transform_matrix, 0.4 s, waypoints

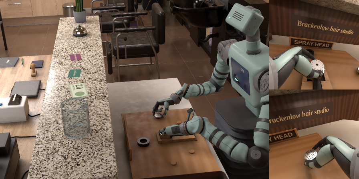R 475 -175 809, 53 63 -57, 76 -65 0, 25, tips 13 11 104, 13 62 105, 6 37 57. L 499 34 840, 14 -80 -58, -99 -17 0, 24, tips 11 -13 104, 12 -61 105, 5 -38 54. Camera 950 1541 1853, -18 -88 -45, -98 21 -3
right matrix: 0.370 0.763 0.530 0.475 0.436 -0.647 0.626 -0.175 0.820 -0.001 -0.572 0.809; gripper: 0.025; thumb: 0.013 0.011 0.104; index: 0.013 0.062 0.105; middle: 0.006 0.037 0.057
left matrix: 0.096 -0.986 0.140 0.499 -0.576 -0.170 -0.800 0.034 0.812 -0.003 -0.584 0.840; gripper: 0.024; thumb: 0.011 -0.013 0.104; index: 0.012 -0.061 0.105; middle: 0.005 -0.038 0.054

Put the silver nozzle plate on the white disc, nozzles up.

right matrix: 0.336 0.811 0.479 0.479 0.464 -0.585 0.665 -0.162 0.820 -0.001 -0.573 0.836; gripper: 0.010; thumb: 0.013 0.019 0.104; index: 0.014 0.055 0.104; middle: 0.006 0.037 0.055
left matrix: 0.096 -0.985 0.140 0.498 -0.576 -0.170 -0.800 0.034 0.812 -0.004 -0.584 0.843; thumb: 0.011 -0.012 0.104; index: 0.012 -0.062 0.105
